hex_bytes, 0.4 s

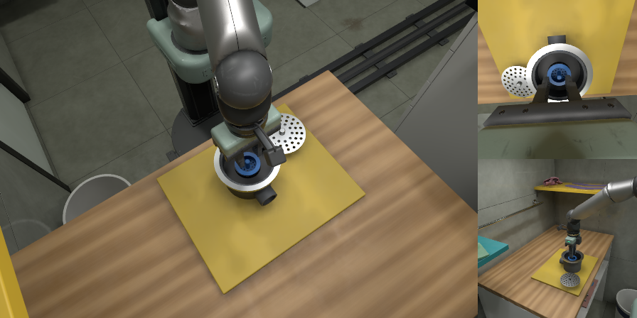R -13 561 278, 0 100 0, -83 0 -56, 30. Camera 675, -5 90 43, 100 6 0

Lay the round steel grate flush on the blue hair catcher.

6F64C0742800800800B1B
